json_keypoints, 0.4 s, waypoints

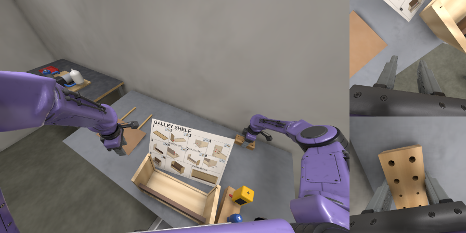R 532 -513 21, 0 0 -100, -83 55 0, 60. L 416 206 253, 2 -1 -100, -99 -10 -2, 40. Base. Camera 129 -6 762, 67 -5 -74, -8 -100 0
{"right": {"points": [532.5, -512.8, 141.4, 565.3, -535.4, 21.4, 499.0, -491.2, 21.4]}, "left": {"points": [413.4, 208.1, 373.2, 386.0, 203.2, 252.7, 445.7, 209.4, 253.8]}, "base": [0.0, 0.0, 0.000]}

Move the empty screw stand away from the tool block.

{"right": {"points": [532.6, -513.0, 138.8, 561.2, -533.0, 18.8, 503.7, -493.9, 18.7]}, "left": {"points": [412.9, 207.8, 373.2, 386.5, 203.6, 252.4, 446.0, 210.1, 254.1]}}
